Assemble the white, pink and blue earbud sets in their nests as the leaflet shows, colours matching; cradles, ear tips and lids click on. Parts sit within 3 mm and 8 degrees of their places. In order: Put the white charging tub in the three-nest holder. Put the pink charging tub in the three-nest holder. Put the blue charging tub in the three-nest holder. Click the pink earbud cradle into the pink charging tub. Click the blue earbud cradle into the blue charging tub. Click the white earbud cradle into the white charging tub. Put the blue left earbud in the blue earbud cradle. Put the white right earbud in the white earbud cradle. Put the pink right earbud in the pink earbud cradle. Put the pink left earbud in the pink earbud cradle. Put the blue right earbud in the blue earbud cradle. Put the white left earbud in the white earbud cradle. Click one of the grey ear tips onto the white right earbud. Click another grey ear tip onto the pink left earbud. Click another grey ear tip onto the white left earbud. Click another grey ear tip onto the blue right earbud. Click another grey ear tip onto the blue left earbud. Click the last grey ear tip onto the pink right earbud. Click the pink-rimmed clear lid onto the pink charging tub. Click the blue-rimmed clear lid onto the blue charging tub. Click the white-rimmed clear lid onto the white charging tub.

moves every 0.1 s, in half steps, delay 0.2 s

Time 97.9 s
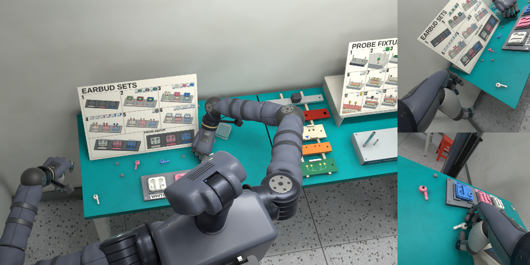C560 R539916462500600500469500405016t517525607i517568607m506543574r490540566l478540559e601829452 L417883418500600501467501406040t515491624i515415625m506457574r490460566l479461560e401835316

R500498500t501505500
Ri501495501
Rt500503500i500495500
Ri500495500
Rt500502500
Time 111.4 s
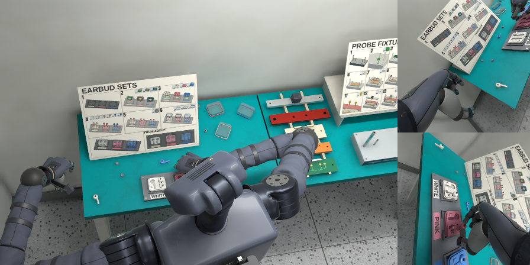C560 R522905437512598517412502547005t517531606i518560608m506543570r490541563l479540557e615844441 L417883418500600501467501406040t515491624i515415625m506457574r490460566l479461560e401835316

R502514503501502502500
R501510502501504502500
R500506500500514500500e489508501
R500502500499522503500
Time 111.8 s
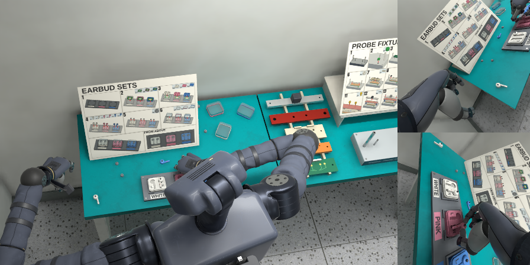C560 R522908437510598517413501548005t517531606i518560608m506543570r490541563l479540557e615845440 L417883418500600501467501406040t515491624i515415625m506457574r490460566l479461560e401835316

R500502500496514509500
R502504499493500516500
R504504500488492520500
R504506500483492519500
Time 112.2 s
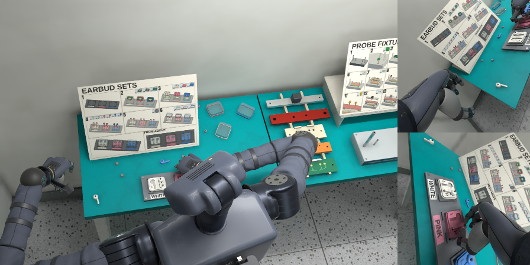C560 R522909437506599513417497556005t517531606i518560608m506543570r490541563l479540557e617846439 L417884418501600501467501406040t515491624i515415625m506457574r490460566l479461560e401835316

R502504503481496511500
R499502503480498502500
R498502501
R500502500496500500500
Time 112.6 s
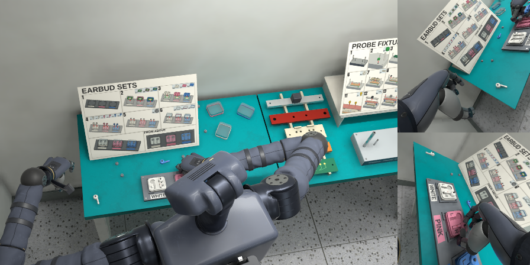C560 R522910437497600502416496554005t517532606i518560608m506543570r490541563l479540557e622843437 L417883418500600501467501406040t515491624i515415625m506457574r490460566l479461560e401835316

hold
hold
hold
hold
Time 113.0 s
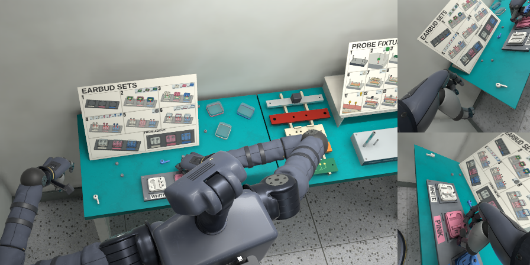C560 R522910437497600498416498554005t517531606i518560608m506543570r490541563l479540557e622842438 L417883418500600501467501406040t515491624i515415625m506457574r490460566l479461560e401835316

hold
R500500500i500499500
Ri500499500
R500498500t500498500i500501500
R500494500t500497500i500503500
R500484500t500495502i500504500
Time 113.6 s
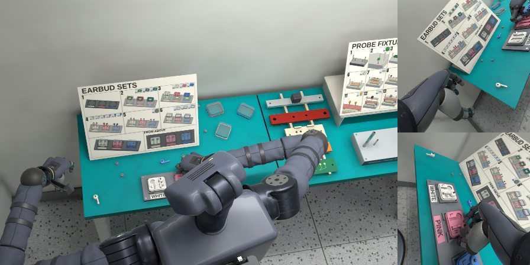C560 R522910437497600498416498554005t517531606i518560608m506543570r490541563l479540557e622842438 L417883418500600501467501406040t515491624i515415625m506457574r490460566l479461560e401835316

R503478501500502500500t500494501i499508499m500500501r500500501l500500501
R514482504500510500500t500497500m500500502r500500502l500500502
R529488507502522499500i499504500m500500503
R549494509501538497500r500500502e530494483
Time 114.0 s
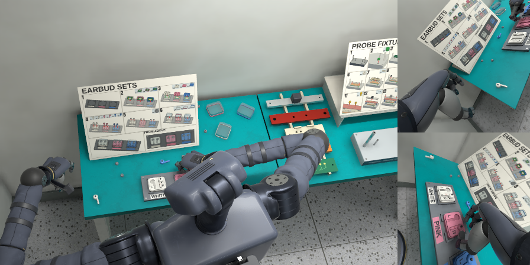C560 R523906437497600498418498557016t517525607i517568607m506543571r490541564l479540557e623841438 L417884418501600501467501406040t515491624i515415625m506457574r490460566l479461560e401835316

R568500515499552498500m500500502l500500501
R578500516499558498500
R581500514501562497500
R582500516501562497500
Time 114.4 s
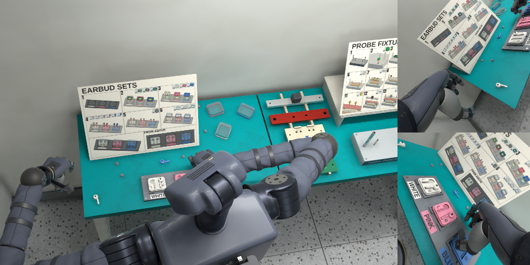C560 R537905440498600499443500582016t517525607i517569608m506543574r490541565l478540559e631840432 L417883418501600501467501406040t515491624i515415625m506457574r490460566l479461560e401835316

R580502517501562497500
R580504517501564497500e521492484
R580508517501562497500e518490488
R575514515499556498500
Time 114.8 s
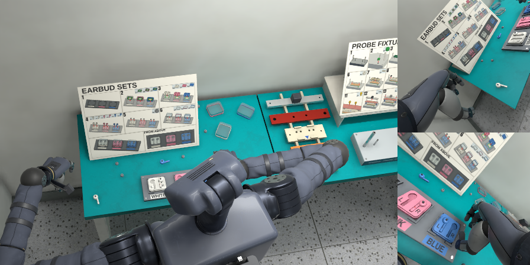C560 R555906444498600500487500599016t517525607i517569608m506543574r490541566l478540559e638838427 L417884418501600501467501406040t515491624i515415625m506457574r490460566l479461560e401835316

R565518514498550497500
R547514510498538497500
R531510506499524498500
R515504503
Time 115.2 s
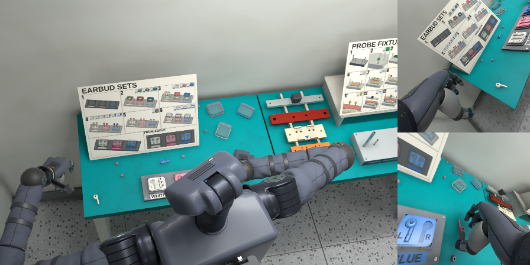C560 R568908446500600500521500598016t517525607i517569608m506543574r490541566l478540559e640837424 L417883418500600501467501406040t515491624i515415625m506457574r490460566l479461560e401835316

R505502502502502499500
hold
hold
hold
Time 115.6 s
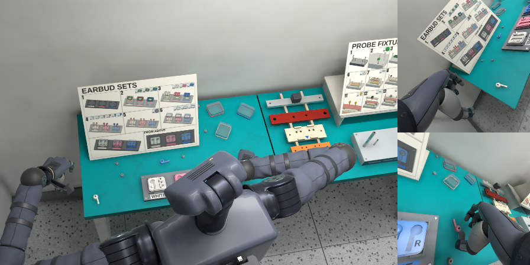C560 R571909447500600500528500596016t517525607i517569608m506543574r490541566l478540559e641837423 L417883418500600501467501406040t515491624i515415625m506457574r490460566l479461560e401835316

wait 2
R499510498
R499522498
R499528498
R498526501
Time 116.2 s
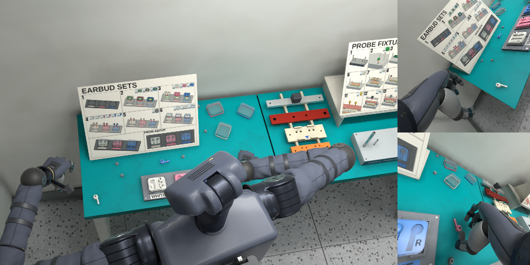C560 R571912447500600500528500596016t517525607i517569608m506543574r490541566l478540559e640838423 L417883418500600501467501406040t515491624i515415625m506457574r490460566l479461560e401835316

R500522500
R499514498
R500506500
hold
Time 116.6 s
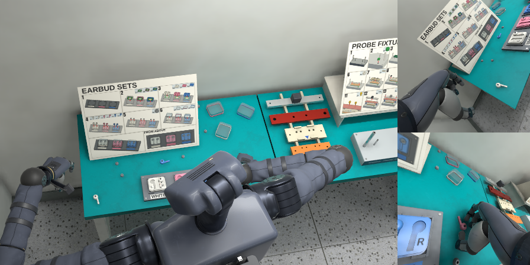C560 R571916447500600500528500596016t517525607i517569608m506543574r490541566l478540559e640840423 L417883418500600501467501406040t515491624i515415625m506457574r490460566l479461560e401835316

hold
R502500499t500505499i500495500
R502498499
Rt500504500i501495500
Rt500502500i501495500
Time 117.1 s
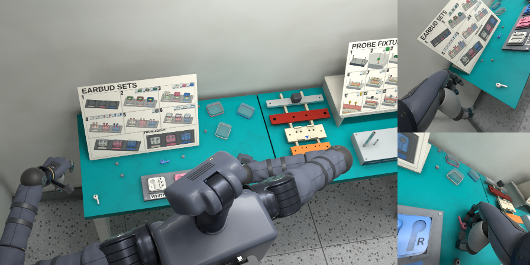C560 R571916447500600500528500596012t517528606i517566608m506543574r490541566l478540559e639840423 L417884418500600501467501406040t515491624i515415625m506457574r490460566l479461560e401835316

Ri501495500
Rt500502500
Ri500499500
Rt500500499i500499499m500500499
